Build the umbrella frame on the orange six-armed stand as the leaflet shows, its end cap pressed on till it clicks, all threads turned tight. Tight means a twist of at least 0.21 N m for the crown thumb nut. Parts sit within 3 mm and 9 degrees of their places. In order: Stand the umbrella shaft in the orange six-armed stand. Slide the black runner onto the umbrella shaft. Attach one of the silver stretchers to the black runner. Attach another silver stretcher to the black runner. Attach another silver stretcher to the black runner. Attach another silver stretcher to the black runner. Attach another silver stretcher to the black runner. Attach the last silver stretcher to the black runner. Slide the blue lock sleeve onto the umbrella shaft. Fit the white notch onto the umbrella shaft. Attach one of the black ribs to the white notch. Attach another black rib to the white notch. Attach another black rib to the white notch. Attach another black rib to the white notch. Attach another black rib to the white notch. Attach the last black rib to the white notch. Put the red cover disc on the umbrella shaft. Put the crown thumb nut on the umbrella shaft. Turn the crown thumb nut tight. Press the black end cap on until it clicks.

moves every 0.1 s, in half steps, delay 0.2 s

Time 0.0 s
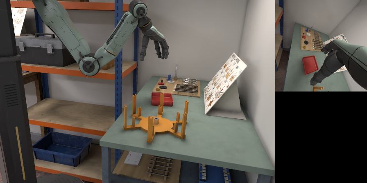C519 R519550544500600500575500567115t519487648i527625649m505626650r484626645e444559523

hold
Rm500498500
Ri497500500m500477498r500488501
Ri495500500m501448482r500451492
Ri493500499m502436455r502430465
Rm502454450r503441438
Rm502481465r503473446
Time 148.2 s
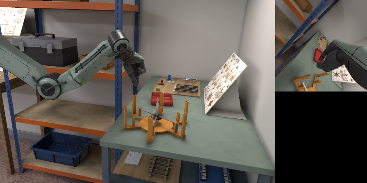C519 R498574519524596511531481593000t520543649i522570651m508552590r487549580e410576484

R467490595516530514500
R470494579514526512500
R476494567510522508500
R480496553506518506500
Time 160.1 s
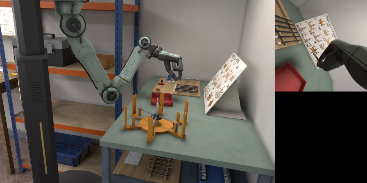C519 R553578547527586458596473507000t521546649i522566650m508554575r487551567e462605548

R448480384496530506500
R448486382496528508500
R448492382498526510500
R449506388498522512500
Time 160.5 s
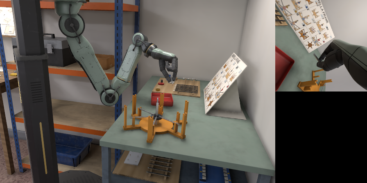C519 R541574521514586452596476486000t521546649i522566650m508554575r487551567e463605541

R455522399498518512500t502513496
R463542417500514510500
R472560435500510508500
R481570457500506506500
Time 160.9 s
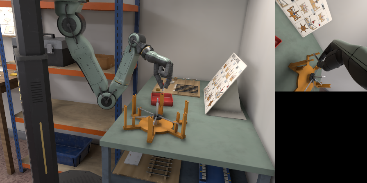C519 R530579500501587451595484473000t521546649i522566650m508554575r487551567e459607532

R489570478500502504500
R494560490
R498546496
R500528500
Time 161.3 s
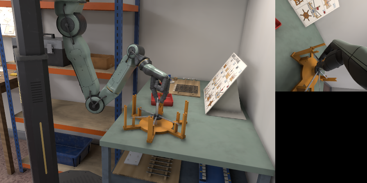C519 R527593493497587451595487470000t520546649i522566650m508554575r487551567e445612531

R500510500
hold
hold
hold
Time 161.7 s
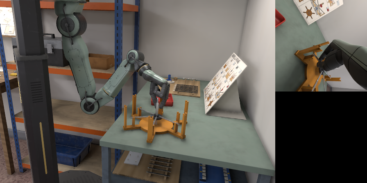C519 R527597493497587451595487470000t520546649i522566650m508554575r487551567e441613531

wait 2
R502504502500502502500
R502508502
R502508500500502502500
R500506500
R500504500
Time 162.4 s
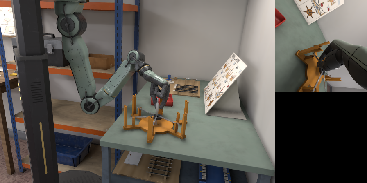C519 R527598493495587451594488469000t520546649i522566650m508554575r487551567e441613531

R500504500
R500504500
R500504500
hold
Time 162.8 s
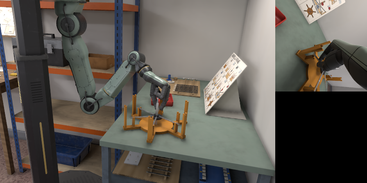C519 R527599493495587451594488469000t520546649i522566650m508554575r487551567e441613531

hold
Rt501514495
hold
hold
